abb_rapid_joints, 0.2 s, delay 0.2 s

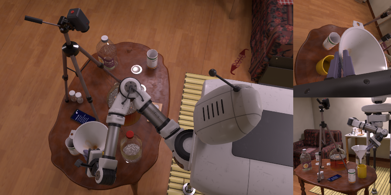R joints 39 111 -94 134 -117 111 78, 682 45 294, 62 -53 -58, -2 -75 66, 6. Torso joints 669. Base. Camera 320 482 1639, 10 -50 -86, -98 -20 0
MoveAbsJ [38.8,110.6,-94.3,133.9,-116.9,110.9,77.7], vmax, fine, tool0;
g_MoveTo 6.0;
Set_torso [668.9];
Set_base [0.0,0.0,0.0];

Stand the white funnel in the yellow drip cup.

MoveAbsJ [31.7,108.1,-107.7,131.6,-123.1,107.2,85.7], vmax, fine, tool0;
g_MoveTo 0.3;
Set_torso [667.6];
Set_base [-0.2,0.0,0.0];
